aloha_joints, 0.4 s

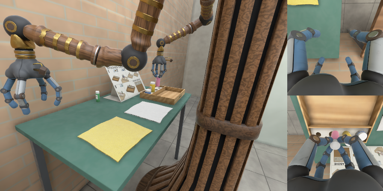R joints 91 80 -127 116 62 -62 -10, 421 -498 180, 0 1 -100, 70 71 0, 29, tips 0 -23 179, 24 0 180, 1 25 178, -25 1 179. L joints -30 19 61 99 -18 -107 -81, 580 419 160, 0 0 -100, -70 71 0, 130, tips 0 75 179, 74 0 179, 0 -75 179, -74 0 179. Torso joints 595. Base. Camera -61 654 378, 46 -83 -31, -87 -49 4
[-0.515, 0.333, 1.073, 1.729, -0.308, -1.875, -1.419, 0.66, 0.000, 0.075, 0.179, 0.074, 0.000, 0.179, 0.000, -0.075, 0.179, -0.074, 0.000, 0.179, 1.583, 1.401, -2.223, 2.029, 1.091, -1.087, -0.173, 0.15, 0.000, -0.023, 0.179, 0.024, 0.000, 0.180, 0.001, 0.025, 0.178, -0.025, 0.001, 0.179, 0.595, 0.000, 0.000, 0.000]

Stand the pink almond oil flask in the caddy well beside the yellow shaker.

[-0.516, 0.331, 1.074, 1.730, -0.306, -1.876, -1.419, 0.67, 0.000, 0.075, 0.179, 0.074, 0.000, 0.179, 0.000, -0.074, 0.179, -0.074, 0.000, 0.179, 1.551, 1.367, -2.212, 1.927, 1.105, -1.067, -0.229, 0.07, 0.000, -0.008, 0.171, 0.000, 0.000, 0.167, 0.000, 0.005, 0.167, -0.002, 0.000, 0.167, 0.596, 0.000, 0.000, 0.000]
